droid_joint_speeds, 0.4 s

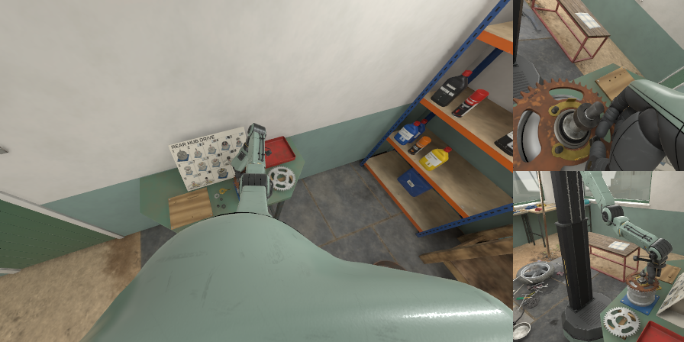R joints 15 40 44 25 -104 -129, 622 -78 140, 4 -7 -100, -44 90 -8, 0, tips 22 41 129, 25 68 131, 8 52 83, -14 48 74. Torso joints 826. Base. Head -14 58. Camera 97 -17 993, 52 -13 -84, -24 -97 0

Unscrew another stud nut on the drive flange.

[-0.13, 0.19, -0.36, -0.34, -0.08, -0.78, 1.00, 0.000, 0.000, 0.000, 0.000, 0.000, 0.000, 0.000, 0.000, -0.010, 0.000, 0.003, -0.008, 0.000, 0.000, 0.000, 0.000, 0.00, 0.00]
